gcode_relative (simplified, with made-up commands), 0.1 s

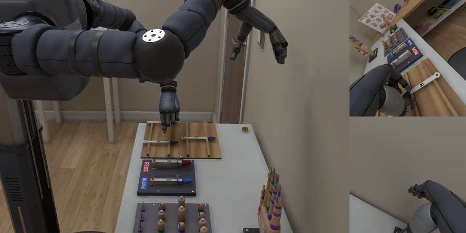R 608 -50 425, 0 0 -100, 100 0 0, 96, tips 15 -12 123, 21 106 124, 4 106 125, -13 107 122, -28 104 102. L 343 222 56, 1 -9 -100, -6 99 -9, 7, tips 15 -31 124, 16 -62 125, 6 -44 74, -10 -40 66, -21 -39 60. Camera 449 -951 699, -5 89 -45, 100 6 0

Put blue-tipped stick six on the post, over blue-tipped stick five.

T2 G91 G1 X-3.5 Y23.7 Z0.1 A0.0 B0.0 C0.0 S7.1
